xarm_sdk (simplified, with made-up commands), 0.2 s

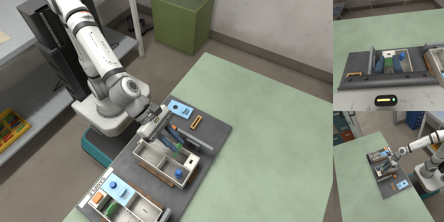R 537 -91 124, 79 3 -62, 3 -100 0, 23. Camera 691 -312 722, -36 42 -83, 80 60 -4
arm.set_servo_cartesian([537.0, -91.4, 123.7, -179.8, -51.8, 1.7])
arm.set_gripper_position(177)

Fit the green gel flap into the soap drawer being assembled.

arm.set_servo_cartesian([536.1, -91.3, 116.5, -179.8, -51.8, 2.2])
arm.set_gripper_position(4)
